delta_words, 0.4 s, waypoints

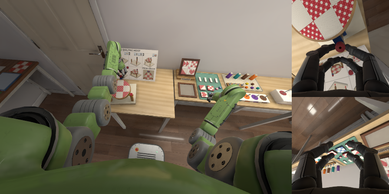R 533 670 359, 25 92 30, -77 0 64, 34, tips 18 -25 146, 18 25 146, -18 25 147, -18 -25 146. L -213 641 610, 0 100 0, -86 0 51, 19, tips 18 17 146, 18 -18 146, -18 -6 142, -18 5 142. Base. Camera 1663, 0 86 51, 100 0 0

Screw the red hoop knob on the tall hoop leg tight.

R right 0 close 1t500500500i500501500m500499500r500501500 L right 9 near 13 cw 51 close 15t500482492i500526488m500511494r500488494 B500500500
